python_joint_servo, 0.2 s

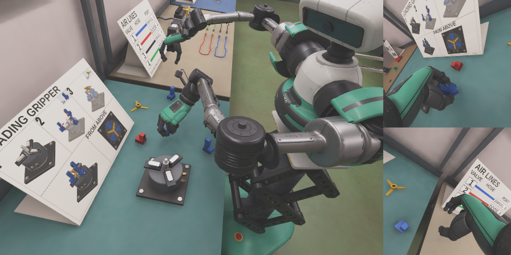R joints 109 82 -100 113 -118 68 -124, 513 -377 150, 1 0 -100, 95 -32 1, 41, tips 15 19 124, 24 75 125, 6 75 125, -10 40 66, -21 39 60. L joints 94 13 -99 97 55 -100 120, 489 -9 61, 0 0 -100, -81 -59 0, 20, tips 15 -29 124, 24 -64 125, 6 -64 125, -10 -41 57, -22 -41 52. Torso joints 256. Base. Camera 461 548 634, -7 -71 -70, -99 0 10
right.servo_j([1.894, 1.425, -1.740, 1.980, -2.054, 1.187, -2.164])
right.gripper.move(0.041)
right.move_thumb(0.015, 0.019, 0.124)
right.move_index(0.024, 0.075, 0.125)
right.move_middle(0.006, 0.075, 0.125)
right.move_ring(-0.010, 0.040, 0.066)
right.move_little(-0.021, 0.039, 0.060)
left.servo_j([1.648, 0.232, -1.730, 1.694, 0.958, -1.745, 2.095])
left.gripper.move(0.020)
left.move_thumb(0.015, -0.029, 0.124)
left.move_index(0.024, -0.064, 0.125)
left.move_middle(0.006, -0.064, 0.125)
left.move_ring(-0.010, -0.041, 0.057)
left.move_little(-0.022, -0.041, 0.052)
torso.move(0.256)
base.move(0.000, 0.000, 0.000)

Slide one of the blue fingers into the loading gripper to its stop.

right.servo_j([1.895, 1.426, -1.740, 1.982, -2.054, 1.189, -2.163])
right.move_middle(0.006, 0.074, 0.125)
left.servo_j([1.677, 0.343, -1.736, 1.834, 0.925, -1.672, 1.979])
left.gripper.move(0.006)
left.move_thumb(0.017, -0.054, 0.115)
left.move_index(0.022, -0.051, 0.121)
left.move_middle(0.006, -0.051, 0.120)
left.move_ring(-0.011, -0.042, 0.056)
left.move_little(-0.021, -0.041, 0.052)
